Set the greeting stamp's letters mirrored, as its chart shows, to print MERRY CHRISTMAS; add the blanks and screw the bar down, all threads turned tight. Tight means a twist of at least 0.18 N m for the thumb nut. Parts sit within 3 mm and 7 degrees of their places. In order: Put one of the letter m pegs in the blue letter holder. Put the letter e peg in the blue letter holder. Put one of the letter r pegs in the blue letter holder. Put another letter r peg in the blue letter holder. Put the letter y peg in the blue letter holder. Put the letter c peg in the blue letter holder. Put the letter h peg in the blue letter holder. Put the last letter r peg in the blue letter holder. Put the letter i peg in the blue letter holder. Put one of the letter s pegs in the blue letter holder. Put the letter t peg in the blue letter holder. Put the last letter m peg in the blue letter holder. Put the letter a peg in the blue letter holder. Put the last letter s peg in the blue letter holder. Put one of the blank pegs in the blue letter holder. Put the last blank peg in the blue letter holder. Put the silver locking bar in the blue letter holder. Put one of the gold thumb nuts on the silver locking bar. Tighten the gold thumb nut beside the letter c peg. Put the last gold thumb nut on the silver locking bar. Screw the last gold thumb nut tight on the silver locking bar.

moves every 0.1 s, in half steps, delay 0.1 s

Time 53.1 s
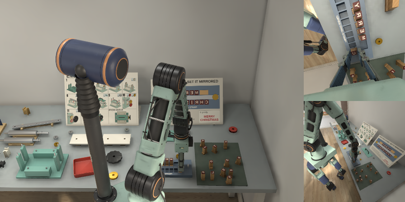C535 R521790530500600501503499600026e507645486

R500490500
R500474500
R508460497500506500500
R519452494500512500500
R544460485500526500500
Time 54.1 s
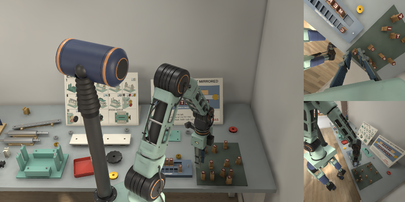C535 R545778522500600501560500580026e508641477

R603502466500586498500
R593504467500572498500
R580512474500554498500
R565516480500538498500
R544520483498524498500
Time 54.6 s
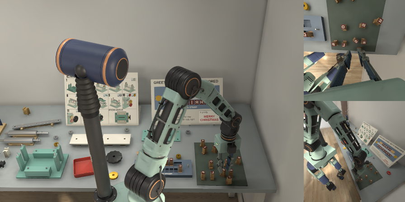C535 R570780514500600501597500524026e518646480

R523520491500512498500
R508514497500506498500
hold
hold
hold
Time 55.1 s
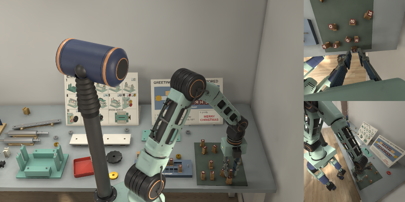C535 R575783512501600500599499514026e522649483

R500508500
R500520502
R498530502
R500532500
R500526500
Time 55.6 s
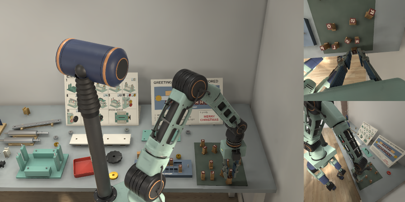C535 R574788512501600500599499515026e523651484

R500518500
hold
hold
R500500500
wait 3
R500500500500498502483
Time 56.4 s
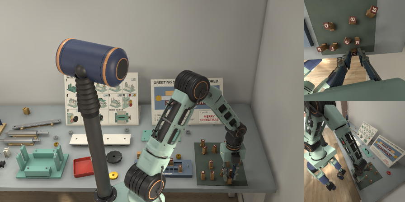C535 R575791512501600500599499515026e525653486

hold
R500500500500500500500
hold
hold
hold
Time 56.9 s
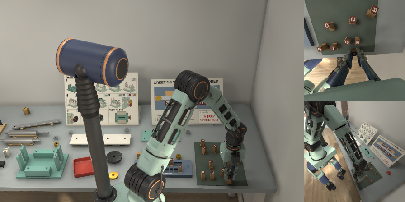C535 R574791512501600500599499515017e526653486

R500492500
R500476500
R500454500
R500432500
R485430504500492500500
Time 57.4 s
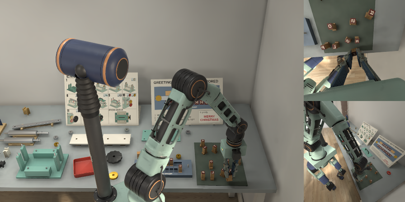C535 R574784512501600500599499515016e523650484

R462442511500480500500
R435462520498462502500
R408478529498444502500
R391490535500426500500
R385496536500414500500
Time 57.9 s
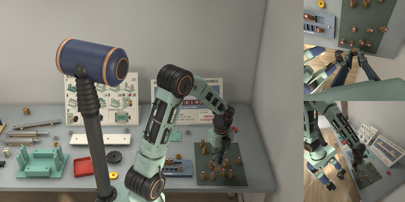C535 R558772517501600500588499548016e511641477

R383498534500408502500
R385500534500410502500
R391502533500420502500
R399506532500432502500
R416512526500450502500
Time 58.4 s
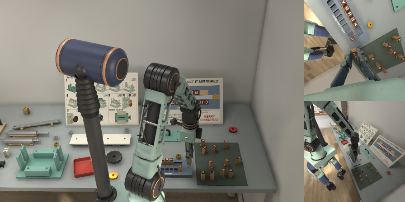C535 R527772526502600500527499596016e500637473

R433520520500466502500
R458534513500482502500
R481552508502492502500
R496556501e526522537
R500540500
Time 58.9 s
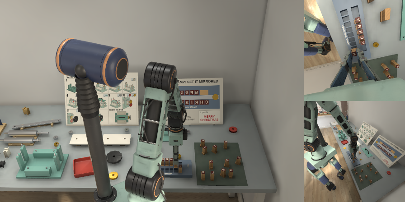C535 R515780531501600500503500600016e499640480

R500522498
hold
hold
hold
R500502500
R500504500
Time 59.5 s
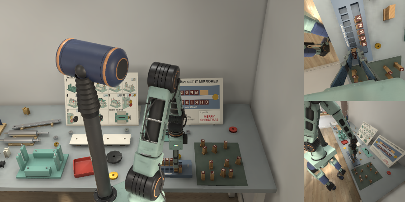C535 R515786530500600501504499600016e502642484

R500508500
R500510500
R500512500
R500512500
R500512500
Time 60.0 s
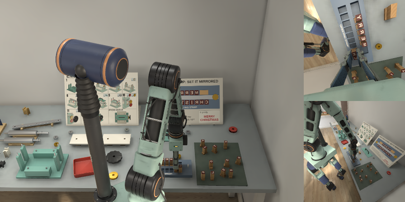C535 R515788530500600501504499600016e503643485

R500510498
hold
hold
hold
R500500500498500500510
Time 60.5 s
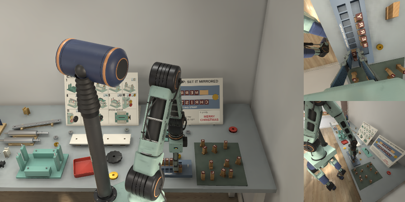C535 R515790530500600501504499600016e503644487

R500500500498500500509
hold
hold
hold
R500490500
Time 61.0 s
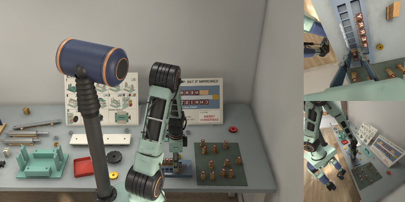C535 R515790530500600500504500600026e503644487

R500474500
R508460501500498500500
R522452503500494500500
R551458508500484500500
R585470514500472500500
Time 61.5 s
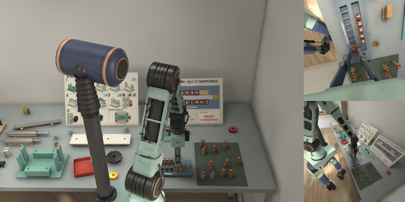C535 R518781531501600500500500600026e502641481

R611486518500458500500
R619496519500448500500
R623500519500442500500
R623502519500438500500
R621502519500436498500
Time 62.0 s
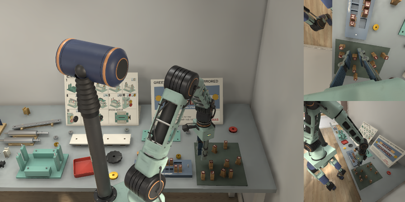C535 R549778535500600500456500590026e516645480

R621500519502438498500
R621500519502442498500
R619504517500448498500
R603510515500460498500
R583516512502472498500
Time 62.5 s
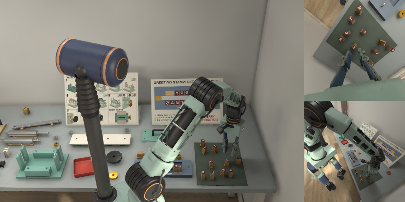C535 R581778540500600500417500556026e536658481

R557520511502482498500
R530522506500492498500
R510516503500496498500
hold
hold
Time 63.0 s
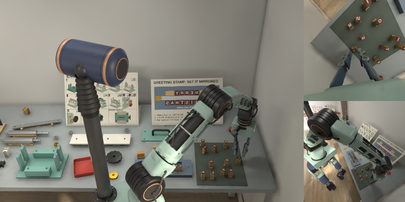C535 R591783542500600500411500545026e545667483

R500502500
R502510500
R500520500
R500528502
R500532500e512516501
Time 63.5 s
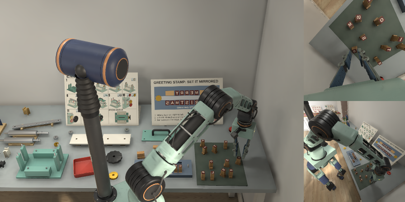C535 R592786542501600500411501545026e545668483

R500526500
R500518500
R500508500
hold
hold
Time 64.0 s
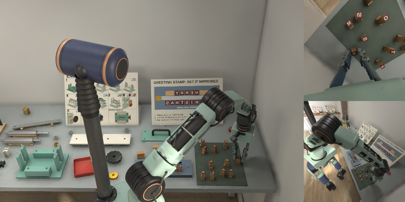C535 R592791542501600500411501545026e547671484

hold
R500500500500500500483
hold
hold
hold
hold
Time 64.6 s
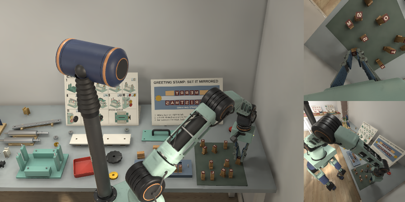C535 R592791542501600500411501545017e547671484

hold
R500496500
R500482500
R500464500
R498440500500498500500
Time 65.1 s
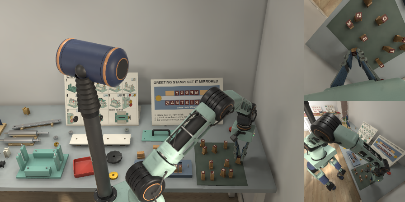C535 R592788542501600500411501545016e547670484

R492424499500494500500
R464432496500482500500
R431454491500466500500
R403474486498442500500
R383486484498424502500
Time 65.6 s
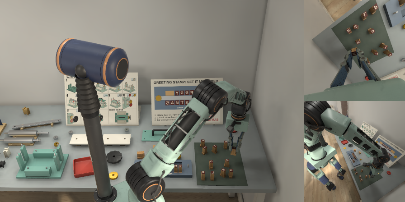C535 R581773541502600501404501527016e539659478

R375496483498410502500
R375500483500400502500
R377500485500396502500
R381500483498396502500
R377500483498396502500e478480479
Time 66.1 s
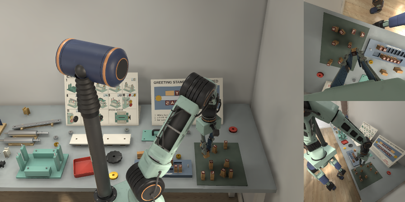C535 R548772536502600501419502442016e528647471

R375500483500402502500e480484481
R383502486500416502500
R393506487500430502500
R409514489500450502500
R433524490500468502500
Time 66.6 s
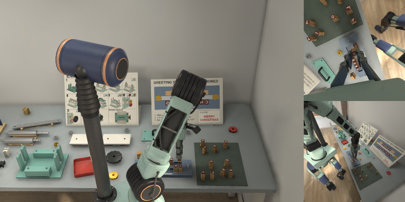C535 R517773532501600501485501401016e521642467

R460544495500484502500
R486558498500494502500
R496552500
R498534500500500500500
R500516500
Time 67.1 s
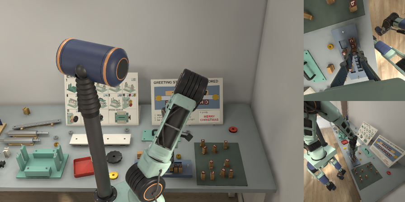C535 R509785531500600501496501400016e523646476

hold
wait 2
R500500500
R498504500
R498508500
R500510500
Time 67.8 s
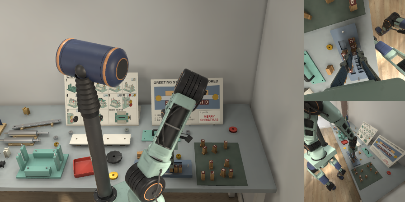C535 R509786531500600501496501400016e524647478

R500510500
R498512500
R498512500
R498510500
R500506500
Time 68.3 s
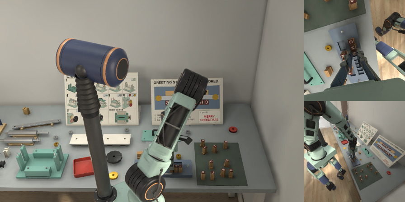C535 R509789531501600501496501400016e524649480

hold
hold
R500500500
hold
hold
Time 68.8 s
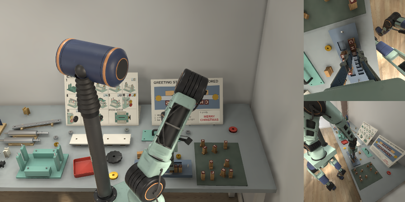C535 R509789531500600501496501400016e524649480

hold
R500500500500500500510
R500500500500500500509
hold
hold
R500498500
